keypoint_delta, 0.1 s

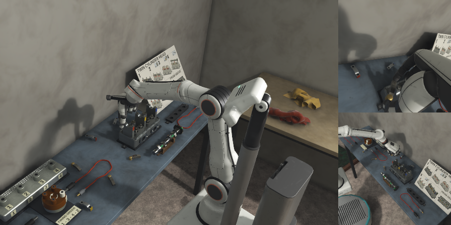R -135 1137 1467, -12 99 -4, -18 2 98, 35, tips 22 29 177, 22 107 178, 9 64 89, -14 60 80, -31 59 73. Base. Camera 2146, 5 59 81, 100 -9 0

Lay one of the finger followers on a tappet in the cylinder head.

R516488516503501513496500479t500510498i501490499m500499500r500500500l501500500 B500500500
